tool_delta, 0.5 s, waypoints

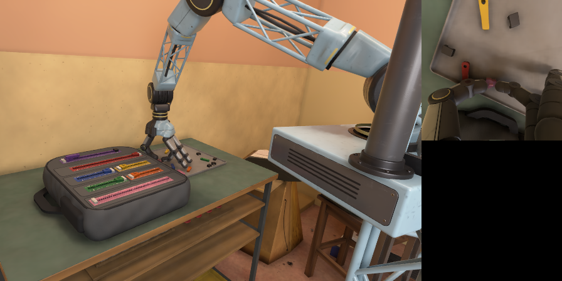R -168 450 1082, 4 100 0, 97 -4 -23, 14, tips 0 -20 158, 30 118 163, 0 16 160, -30 119 162. Base. Camera 1184, 3 30 95, 100 -9 0

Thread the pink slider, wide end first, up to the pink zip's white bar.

R501501492500500501486t500501500i500493505m500497498r500493505 B500500500
